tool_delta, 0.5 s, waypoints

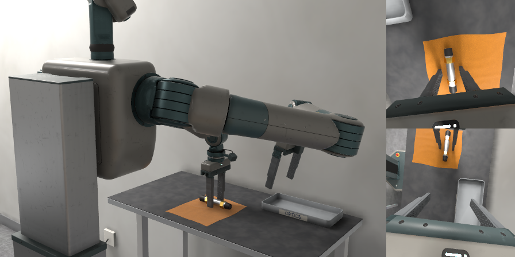R 304 528 1536, -18 97 16, 67 0 74, 128. L 87 661 1664, 0 100 0, -63 0 -78, 55. Base. Camera 677, 0 22 98, 100 0 0

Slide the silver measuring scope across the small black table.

R500500500 L500500500501500500460 B500500500
